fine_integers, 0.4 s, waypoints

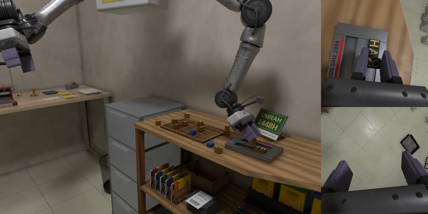R 517 -32 1203, 0 35 -94, 72 65 24, 94. L 31 591 934, 16 70 -70, 98 -22 0, 25. Camera 889 738 1260, -81 -53 -26, -55 84 0
51738,-3249,120272,-11589,-27286,-4931,9400,3125,59098,93366,-19664,-15814,-8267,2497

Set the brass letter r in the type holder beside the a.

51731,-3239,120265,-11585,-27285,-4932,9400,3111,59101,92766,-19629,-15844,-8269,2
